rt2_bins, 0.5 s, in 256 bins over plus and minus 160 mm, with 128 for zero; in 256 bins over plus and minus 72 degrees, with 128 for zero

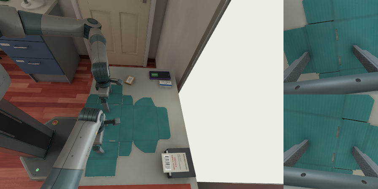R 524 -97 15, 0 0 -100, 1 -100 0, 127. L 521 132 15, 0 0 -100, 1 -100 0, 127. Base. Camera 667 -285 713, 7 55 -83, 100 -2 8

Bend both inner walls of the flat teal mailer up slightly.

0 129 124 152 128 128 128 0 128 133 152 128 128 128 0 128 128 128
